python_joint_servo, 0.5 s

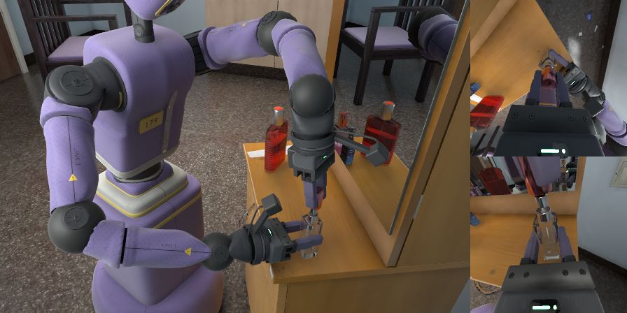R joints 69 37 -79 84 19 14 -140, 513 6 657, 53 84 -8, 85 -53 0, 30. L joints 131 5 -120 64 116 -72 51, 513 7 743, 17 0 -99, 0 -100 0, 21. Torso joints 91. Camera 703 -438 1134, -53 64 -56, 77 63 -1
right.servo_j([1.208, 0.644, -1.386, 1.470, 0.340, 0.246, -2.449])
right.gripper.move(0.030)
left.servo_j([2.279, 0.080, -2.088, 1.109, 2.022, -1.253, 0.894])
left.gripper.move(0.021)
torso.move(0.091)

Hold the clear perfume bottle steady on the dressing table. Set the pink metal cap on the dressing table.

right.servo_j([1.208, 0.643, -1.387, 1.468, 0.340, 0.248, -2.448])
right.gripper.move(0.001)
left.servo_j([2.322, 0.066, -2.094, 1.074, 2.074, -1.290, 0.861])
left.gripper.move(0.000)
